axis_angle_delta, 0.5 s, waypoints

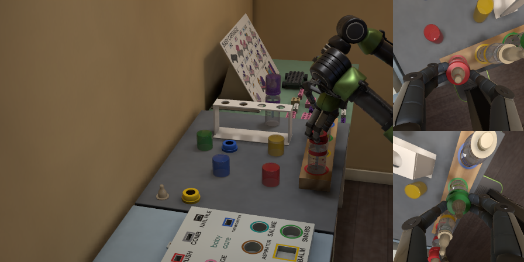R 387 -139 150, -1 -1 -100, -89 -45 2, 36, tips 0 -28 145, 12 26 146, -12 26 146. L 381 56 151, 24 -9 -97, -43 -90 -2, 36, tips 0 27 145, 12 -26 147, -12 -27 146. Base. Camera 285 1402 831, 28 -85 -45, -96 -29 -5

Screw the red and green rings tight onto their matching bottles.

right position: 0.2 0.0 0.5; rotation: 0.00 0.00 1.00 17.6; gripper: 2.1; thumb: 0.0 1.0 -0.2; index: 0.0 -0.7 -0.1; middle: 0.0 -1.0 -0.3
left position: 0.1 -0.1 0.6; rotation: 0.02 -0.12 0.99 18.0; gripper: 2.1; thumb: 0.0 -1.1 -0.3; index: 0.0 0.9 -0.2; middle: 0.0 1.0 -0.3
base: 0.0 0.0 0.0
